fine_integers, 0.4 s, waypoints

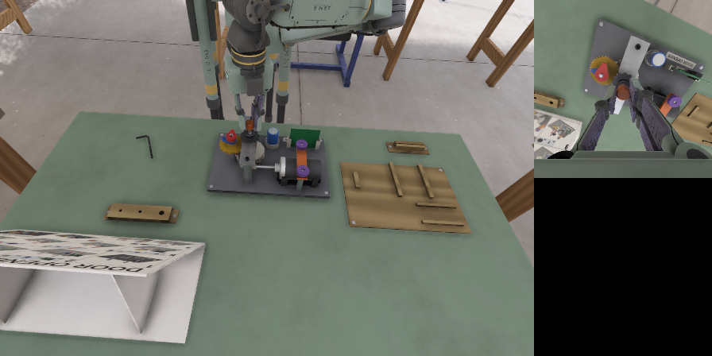R 547 -35 993, 0 -1 -100, -17 99 -1, 20. Base. Camera 1026 -79 1411, -59 12 -80, 14 99 4
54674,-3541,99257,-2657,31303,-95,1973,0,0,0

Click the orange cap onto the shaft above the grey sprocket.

54570,-3544,98547,-2648,31202,-208,986,4,-3,1
